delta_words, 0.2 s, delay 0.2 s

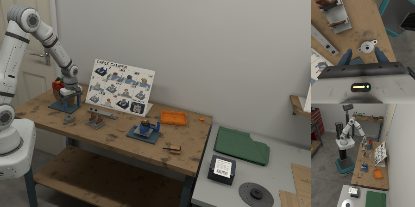R -400 752 1274, 1 100 0, -70 1 -71, 70. Base. Camera 852, 5 47 88, 99 -10 0

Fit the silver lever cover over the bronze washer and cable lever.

R left 23 down 37 away 5 tipleft 1
